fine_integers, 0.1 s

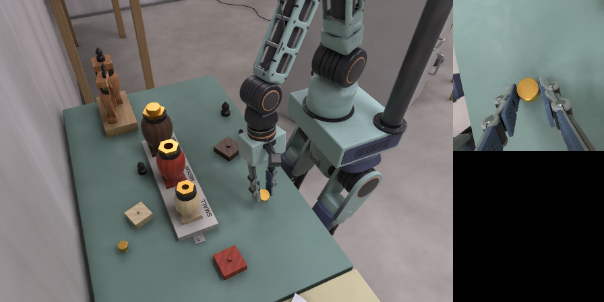R 321 158 959, -3 13 -99, 99 13 -1, 30. Base. Camera 633 652 1673, -28 -65 -70, -92 40 0
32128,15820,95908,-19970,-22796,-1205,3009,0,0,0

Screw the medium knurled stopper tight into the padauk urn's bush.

32232,15557,95808,-19015,-21926,-2741,1631,-3,-2,-1
